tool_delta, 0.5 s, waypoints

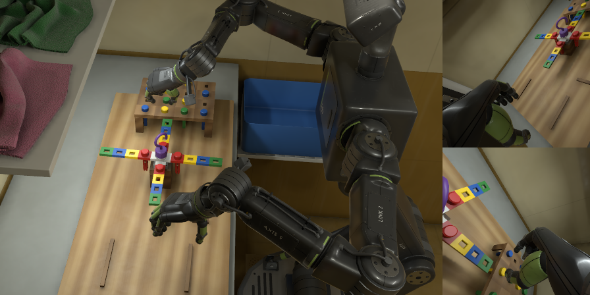R -112 983 1262, 0 92 39, -100 -2 3, 22, tips 15 21 124, 15 73 125, 6 43 74, -10 40 66, -21 39 59. L -27 931 750, 0 100 -2, 89 -1 -46, 66, tips 15 -6 124, 21 -87 125, 4 -87 125, -13 -87 121, -27 -87 110. Base. Camera 1161, 4 67 74, 100 -6 0

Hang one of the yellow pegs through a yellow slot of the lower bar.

R470501581500509499500t500499500i500500500m500501500r500500500l500500500 L500500500500500500501t501500501i500500500m500500500r500500500l500497499 B500500500
